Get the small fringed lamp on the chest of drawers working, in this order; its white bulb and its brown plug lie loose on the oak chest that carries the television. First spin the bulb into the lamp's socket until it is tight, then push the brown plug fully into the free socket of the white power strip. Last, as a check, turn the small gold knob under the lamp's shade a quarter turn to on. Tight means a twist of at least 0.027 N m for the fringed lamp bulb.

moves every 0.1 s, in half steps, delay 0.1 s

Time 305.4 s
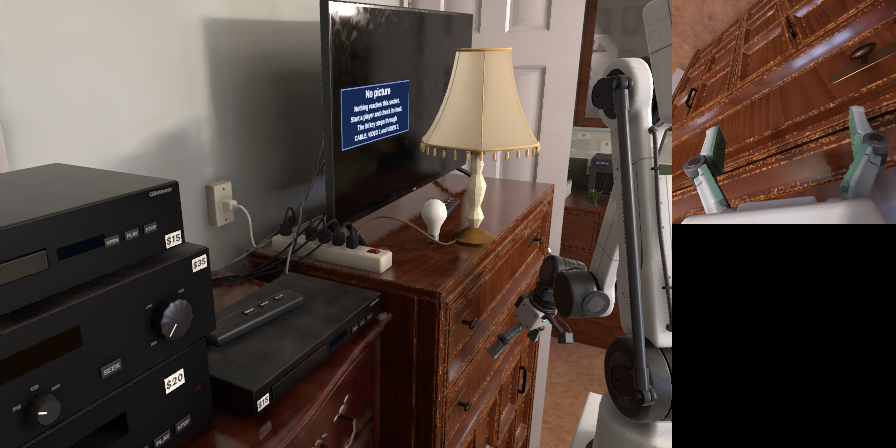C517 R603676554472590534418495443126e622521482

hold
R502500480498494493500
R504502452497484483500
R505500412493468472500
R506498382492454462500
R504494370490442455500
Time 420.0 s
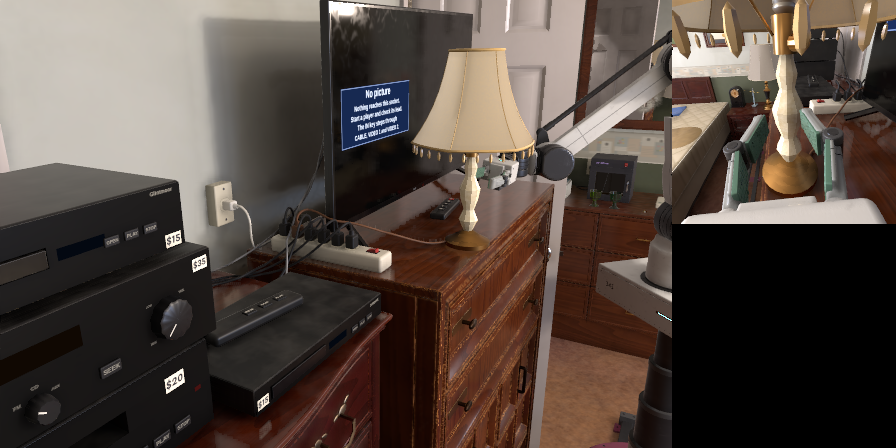C517 R584576578448496415416485552038e721515630

R484468518481470532496
R479468516481470532500
R478468515481470532500
R476468514479470532500
R478470515480472530500
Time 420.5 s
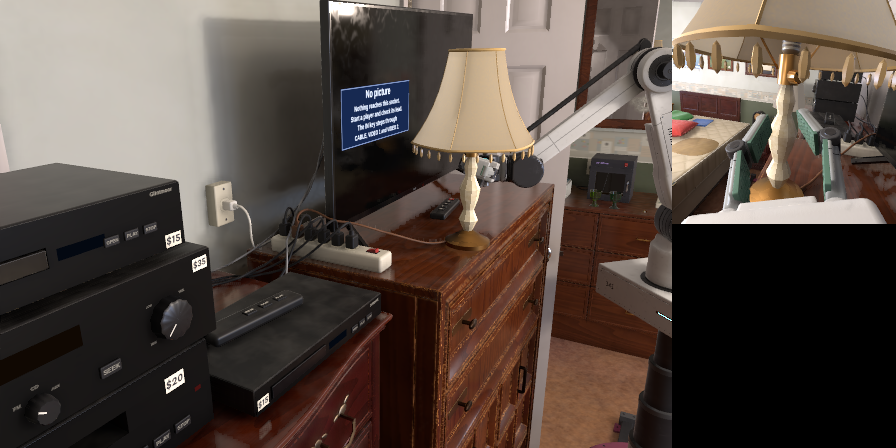C517 R581570581468477408412473538033e707520632

R481474515481476529500
R483480512484480523500
R489486509489486515500
hold
hold
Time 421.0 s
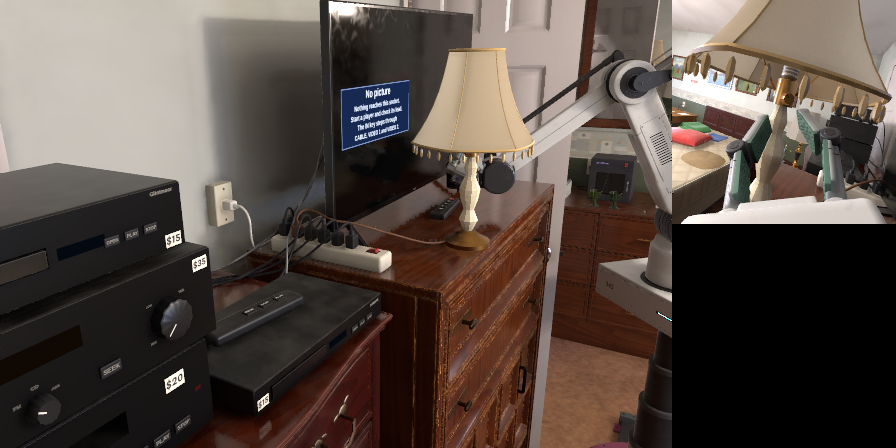C517 R577565584489462408412460527033e692527634

hold
hold
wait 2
R497494489496494510497
R494488480494488519500
R491482472491482527500
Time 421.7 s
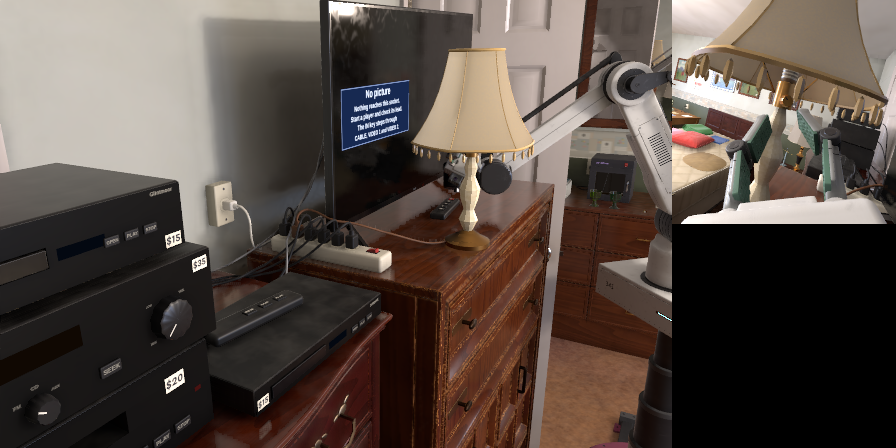C517 R577565584491461408413459526032e690527634

R492482471490480529500
R495480470490478529500
R495480470493480529500
R496480472495480528500
R499480475498484526500
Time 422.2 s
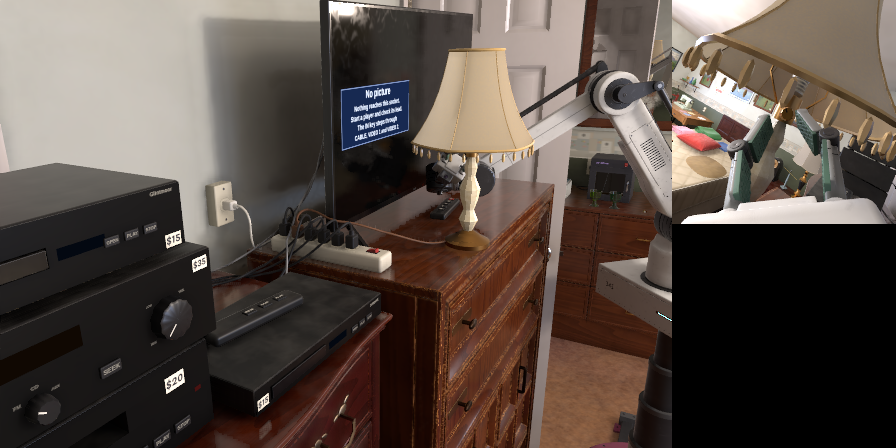C517 R575560578514456411420442516030e679535631

R501486482498488517500
R500492492499494510484
hold
hold
hold
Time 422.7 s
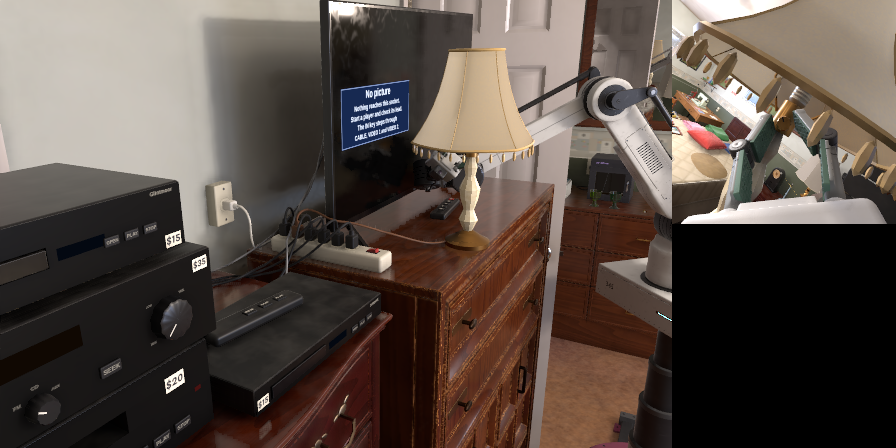C517 R575558575524457413426434512019e676537629

hold
R500500500499500499493
R500500500500500497504
R501500499498500485500
R501500499496500472500
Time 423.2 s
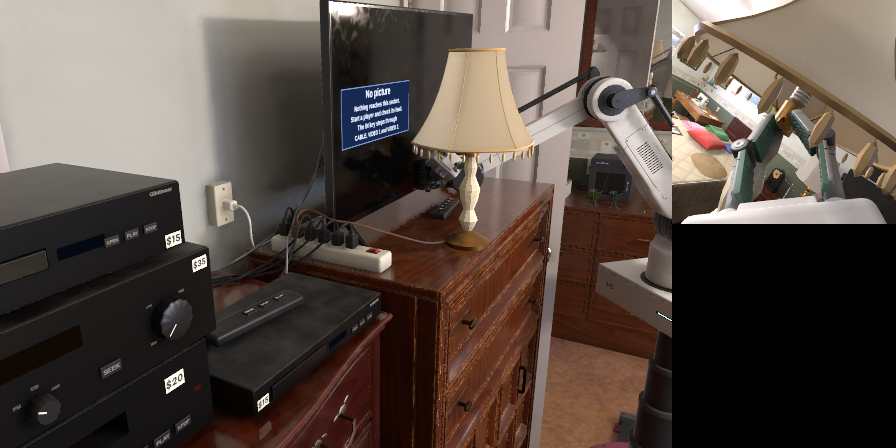C517 R575558575524457413425435512019e677536629

R501500499494500456500
R501500499494500448500
R503500500494500442500
R503500500495500438500
R503500500495500432500
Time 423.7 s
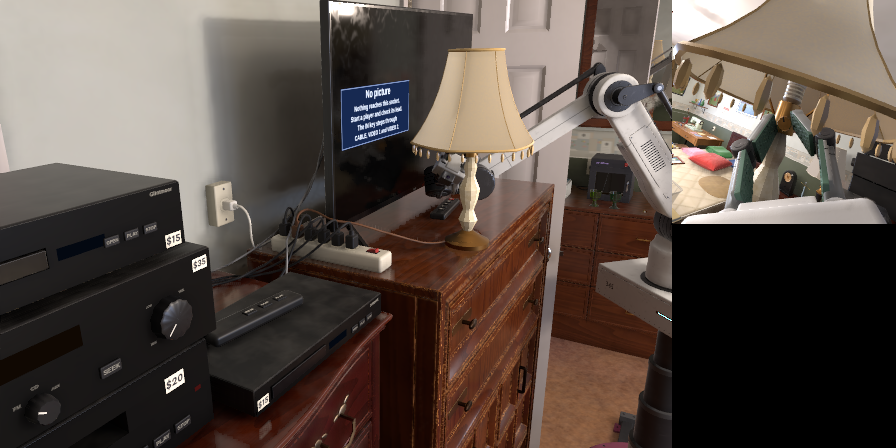C517 R575558575510449415410459514019e681534629

R503500500493500428500
R504500498489500427500
R504500498485500426500
R504500498480502427500
R504500498479502429500
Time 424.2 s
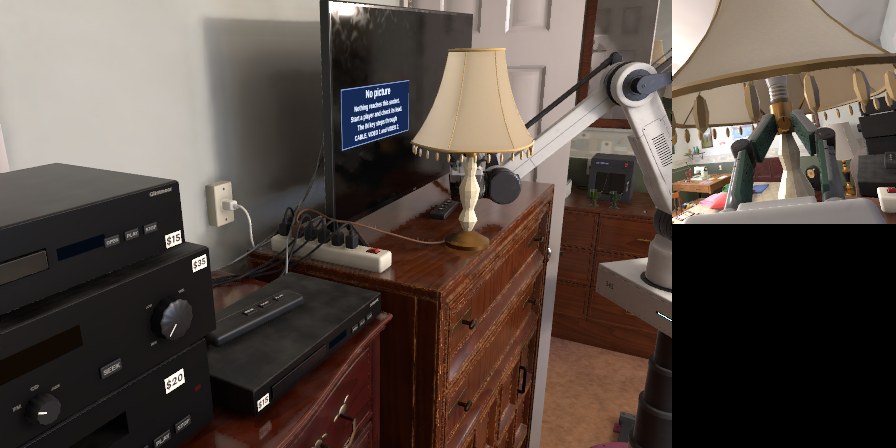C517 R576558575479445419402514515019e694525628

R504500498478506430500
R504500498478508433500
R504500498479510437500
R504500498481512441500
R504498498483512448500
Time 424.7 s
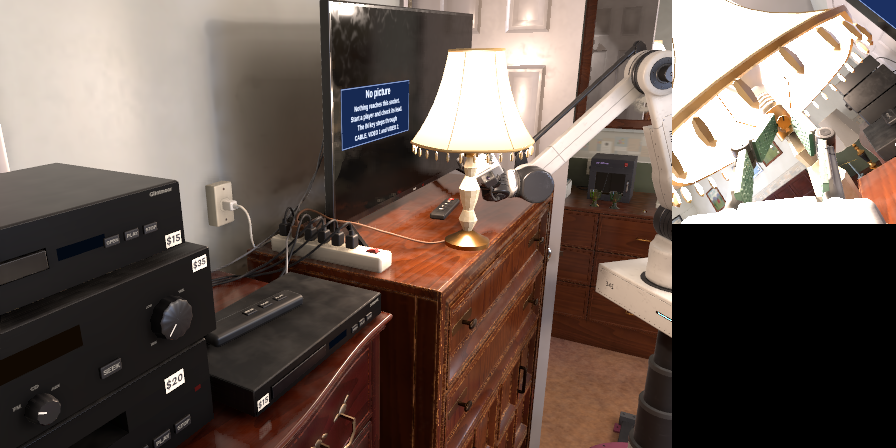C517 R576558574452449429419557514019e707520627

R504498498486512457500
R504498498490508469500
R501500499
hold
hold
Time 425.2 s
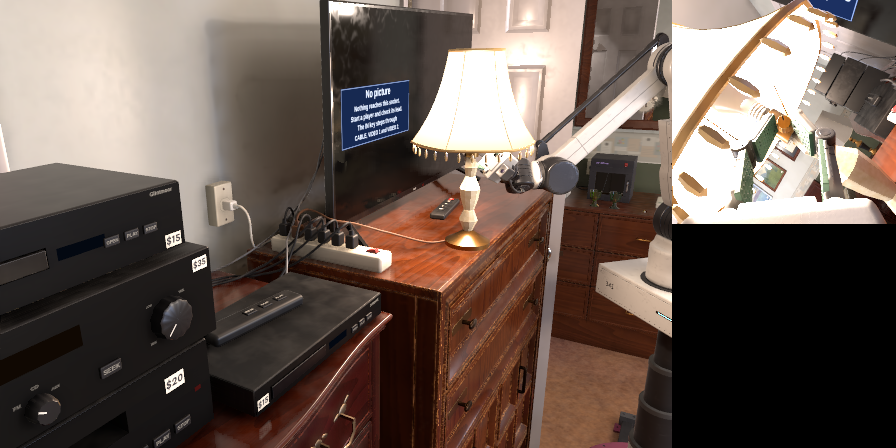C517 R577558574434459437439578513019e720516626

hold
R499500499500500500512
hold
hold
hold
R506508505
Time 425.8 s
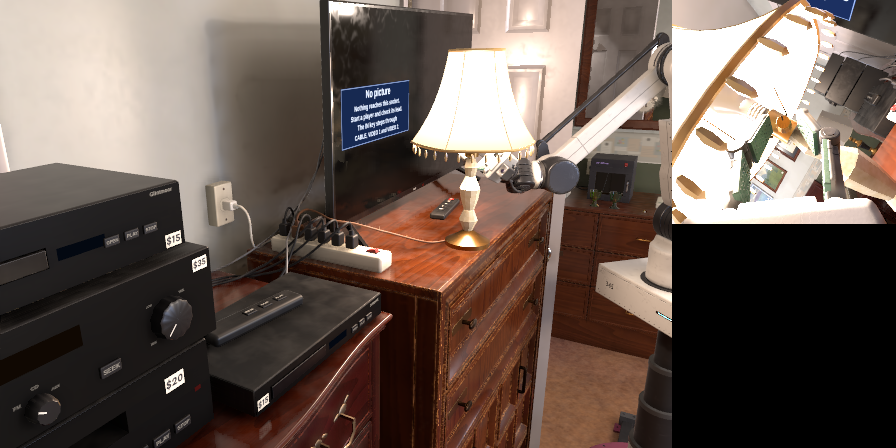C517 R577558574434459437440579513031e720516626

R516522518
R528536532
R537548543503500503500
R547548552509500503500
R556542560519502504500
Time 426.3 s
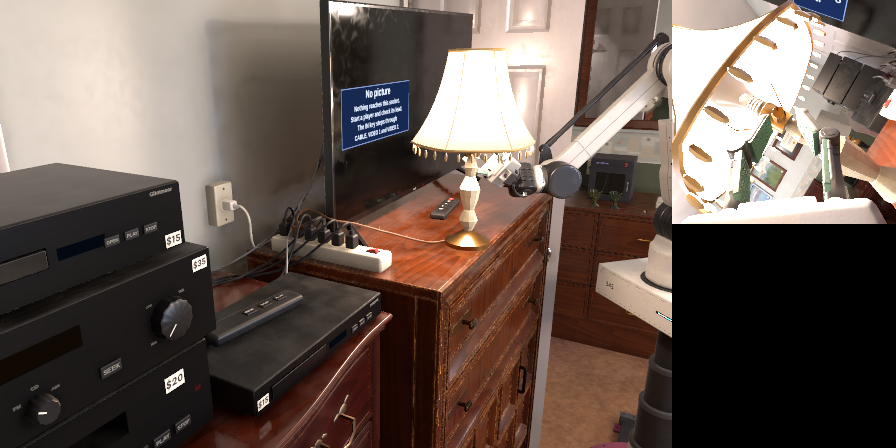C517 R581564579434459437439578513031e720516628

R566534567526502505507
R572528572531504505500
R571526574533504506522
R571528574533504506500
R566526570531504507521
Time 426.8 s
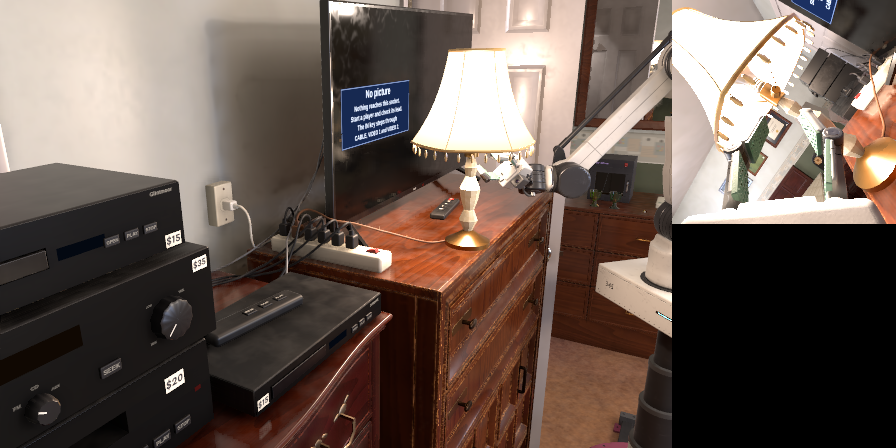C517 R593571592434468432437573527044e729514630

R556526563528504505500
R541520547521502503500
R524512527
hold
R501502501501500501500
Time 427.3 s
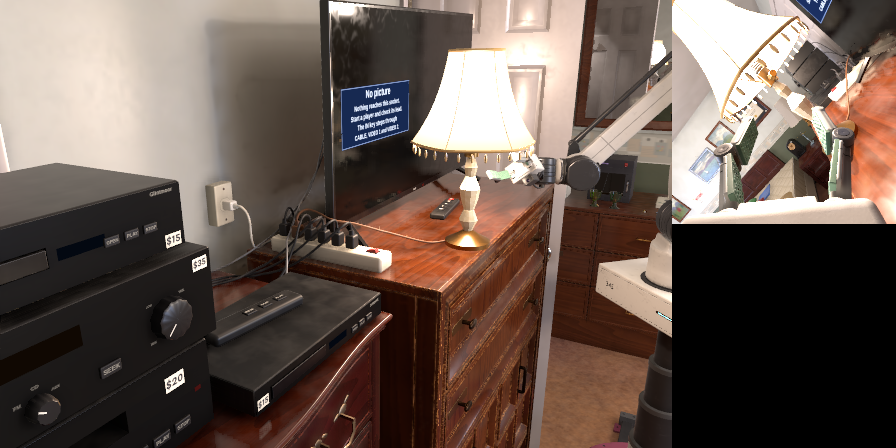C517 R605575604433479429436565541065e740513631

R500500500
hold
hold
hold
hold
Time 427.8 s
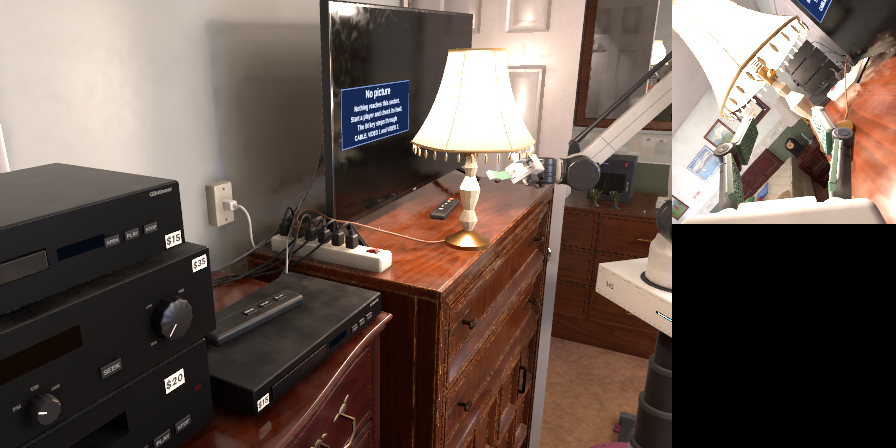C517 R605575604433479429435564541065e740513631

hold
hold
hold
hold
hold
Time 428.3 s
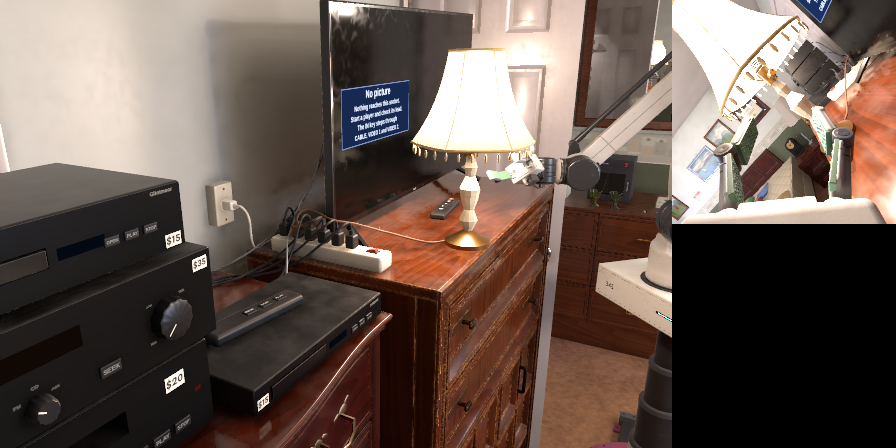C517 R605575604433479429435564541065e740513631

done
